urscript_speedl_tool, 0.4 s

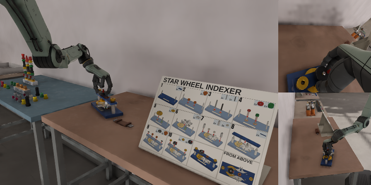R -218 337 1242, 0 100 0, 94 0 -34, 46, tips 20 23 149, 31 88 150, 7 88 151, -13 52 68. Base. Camera 442, 0 27 96, 100 1 0

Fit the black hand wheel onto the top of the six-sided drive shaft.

speedl(in_tool([0.000, 0.000, 0.000, 0.00, 0.00, 0.00]), a=5)
rq_move(140)
set_thumb([0.001, -0.010, 0.000])
set_index([0.001, 0.010, 0.000])
set_middle([0.000, 0.010, -0.002])
set_ring([0.000, 0.000, 0.000])
set_base([0.000, 0.000, 0.000])
